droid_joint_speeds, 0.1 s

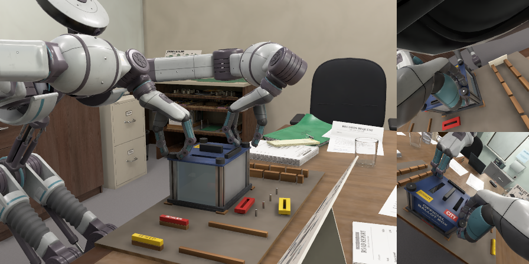R joints 147 54 -103 140 64 -77 84, 585 -112 912, -2 0 -100, 99 11 -2, 30, tips 21 33 153, 34 83 154, 9 84 155. L joints 131 27 -90 78 127 -109 -113, 729 75 913, -1 0 -100, 99 17 -1, 30, tips 22 -33 153, 34 -84 154, 9 -83 154. Torso joints 276. Base. Camera 1177 -1154 1223, -43 88 -21, 90 44 -1

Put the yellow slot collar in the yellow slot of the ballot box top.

[0.12, 0.06, 0.15, -0.09, 0.30, 0.11, -0.42, 0.65, 0.000, -0.036, 0.000, 0.000, 0.036, 0.000, 0.000, 0.036, 0.000, 0.07, 0.06, 0.03, 0.02, 0.08, 0.06, 0.19, 0.75, 0.000, 0.000, 0.000, 0.000, 0.000, 0.000, 0.000, 0.000, 0.000, 0.001, 0.000, 0.000, 0.00]
